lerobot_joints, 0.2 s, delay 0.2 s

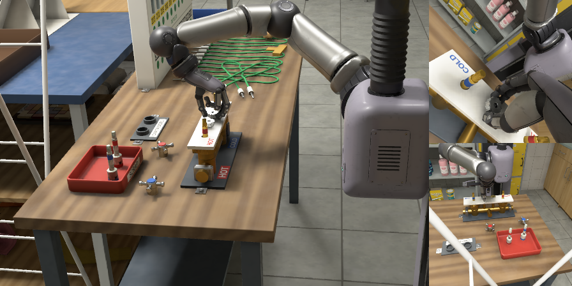R joints 126 38 57 83 -36 -114 -135, 423 -170 911, -1 1 -100, -100 9 1, 22, tips 12 21 105, 20 55 106, 6 55 106, -8 34 55. Torso joints 595. Base. Camera 168 1147 1495, 17 -88 -44, -99 -16 -6
{"j1.pos": 126.2, "j2.pos": 38.5, "j3.pos": 57.3, "j4.pos": 82.8, "j5.pos": -36.0, "j6.pos": -114.0, "j7.pos": -135.1, "grip.pos": 27, "thumb_x.pos": 12.5, "thumb_y.pos": 20.7, "thumb_z.pos": 104.6, "index_x.pos": 20.3, "index_y.pos": 54.9, "index_z.pos": 105.8, "middle_x.pos": 5.6, "middle_y.pos": 54.7, "middle_z.pos": 105.7, "ring_x.pos": -8.2, "ring_y.pos": 33.7, "ring_z.pos": 55.1, "t1.pos": 594.8, "forward.pos": 0.0, "left.pos": 0.0, "turn_left.pos": 0.0}

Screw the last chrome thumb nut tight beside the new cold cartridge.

{"j1.pos": 128.1, "j2.pos": 39.0, "j3.pos": 54.3, "j4.pos": 82.8, "j5.pos": -33.0, "j6.pos": -111.2, "j7.pos": -131.3, "grip.pos": 4, "thumb_x.pos": 14.5, "thumb_y.pos": 40.9, "thumb_z.pos": 98.3, "index_x.pos": 18.6, "index_y.pos": 46.1, "index_z.pos": 102.4, "middle_x.pos": 4.5, "middle_y.pos": 47.6, "middle_z.pos": 101.6, "ring_x.pos": -8.2, "ring_y.pos": 33.7, "ring_z.pos": 51.8, "t1.pos": 593.9, "forward.pos": 0.0, "left.pos": -0.1, "turn_left.pos": 0.0}
